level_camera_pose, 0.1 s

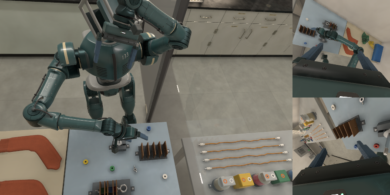R 70 939 367, 67 74 6, -74 66 12, 96. L -53 499 471, -20 83 -52, -93 -33 -18, 110. Base. Camera 1153, 10 83 55, 99 -12 0
R517735342567574506426566512096 L487625368480583448407467482110 B500500500

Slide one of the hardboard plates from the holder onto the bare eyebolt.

R521740341567574507434556550096
